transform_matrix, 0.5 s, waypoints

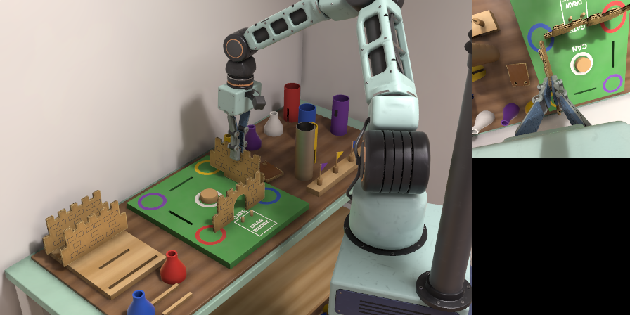R 427 -353 115, 3 7 -100, 40 91 8, 5. Base. Camera -10 974 986, 27 -80 -54, -95 -30 -2
matrix: -0.914 0.404 0.034 0.427 0.405 0.911 0.073 -0.353 -0.001 0.080 -0.997 0.115; gripper: 0.005
base: 0.000 0.000 0.000

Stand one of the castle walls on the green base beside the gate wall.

matrix: -0.914 0.404 0.035 0.426 0.405 0.911 0.073 -0.358 -0.002 0.081 -0.997 0.111; gripper: 0.002
